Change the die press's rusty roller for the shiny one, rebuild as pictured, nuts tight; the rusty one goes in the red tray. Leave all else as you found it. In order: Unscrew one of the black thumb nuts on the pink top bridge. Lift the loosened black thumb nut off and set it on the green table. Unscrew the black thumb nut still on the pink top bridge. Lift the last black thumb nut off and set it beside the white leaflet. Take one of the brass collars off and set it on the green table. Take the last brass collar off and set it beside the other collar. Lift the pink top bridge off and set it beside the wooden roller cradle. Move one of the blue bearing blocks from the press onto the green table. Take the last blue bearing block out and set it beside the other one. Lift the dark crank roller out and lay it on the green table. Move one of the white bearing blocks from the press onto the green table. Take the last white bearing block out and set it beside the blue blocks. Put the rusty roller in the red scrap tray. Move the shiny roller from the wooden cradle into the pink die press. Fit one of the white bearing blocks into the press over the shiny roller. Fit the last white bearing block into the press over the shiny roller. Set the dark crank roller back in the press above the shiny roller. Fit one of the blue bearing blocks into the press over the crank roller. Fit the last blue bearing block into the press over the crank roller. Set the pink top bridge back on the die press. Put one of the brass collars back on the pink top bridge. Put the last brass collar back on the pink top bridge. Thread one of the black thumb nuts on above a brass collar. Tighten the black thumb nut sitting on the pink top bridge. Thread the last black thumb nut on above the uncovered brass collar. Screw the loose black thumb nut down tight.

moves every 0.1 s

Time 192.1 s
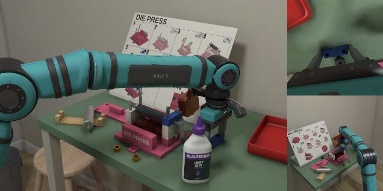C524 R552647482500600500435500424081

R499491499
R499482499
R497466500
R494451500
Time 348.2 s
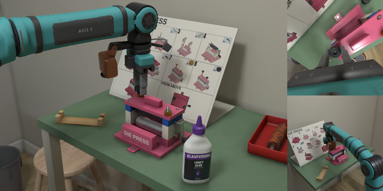C524 R496615510500600500541500409034

hold
hold
R499499499500502500500
R499499499500519500490
R499499499500541500500
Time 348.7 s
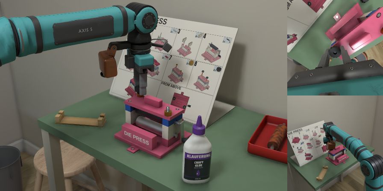C524 R496615510500600500533500406033

R499499499500561500500
R499499499500571500500
R499499499500575500500
R499499499500576500500
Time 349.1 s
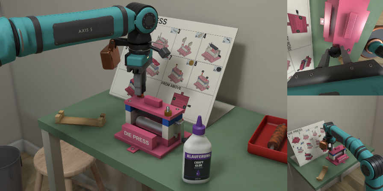C524 R496615510500600500459500409033

R499499499500576500500
R499499499500576500500
R499499499500576500500
R499499499500576500500
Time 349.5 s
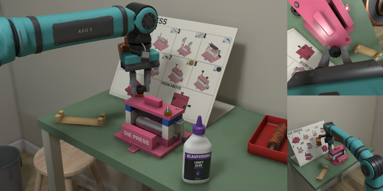C524 R496615510500600500405500469033

R499499499500576500500
R499499499500577500500
R499499499500577500500
R499499499500577500500
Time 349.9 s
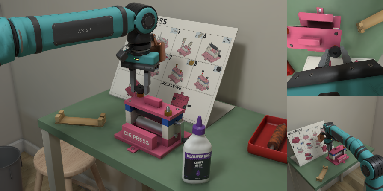C524 R496615510500600500413500550033

R499499499500576500500
R499499499500576500500
R499499499500576500500
R499499499500576500500
